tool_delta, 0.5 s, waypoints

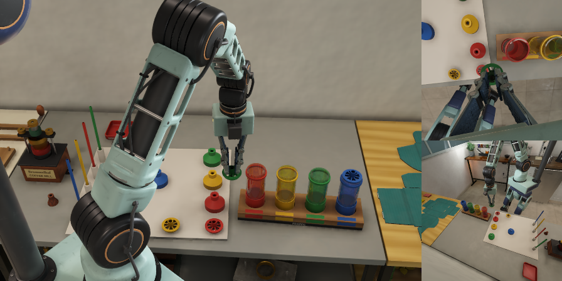R 31 850 925, -1 100 0, 100 1 8, 14. Base. Camera 1058, -2 64 77, 100 3 0

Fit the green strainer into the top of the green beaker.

R497665450498500536497
